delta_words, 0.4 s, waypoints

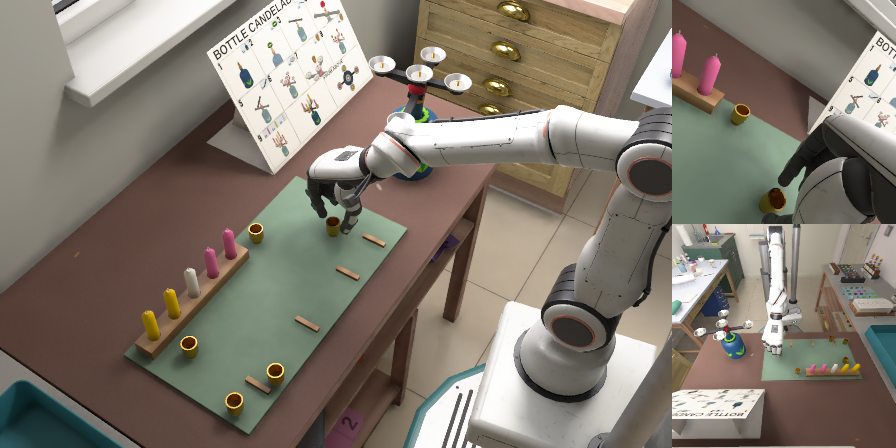R 5 1098 988, 0 100 -1, -74 0 67, 22, tips 21 36 177, 22 96 178, 9 62 106, -14 57 94, -30 55 84. Camera 1934, 1 75 66, 100 -1 0

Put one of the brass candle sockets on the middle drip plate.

R down 13 tipaway 0 open 1t500500500i500500500m500500500r500500500l500500500
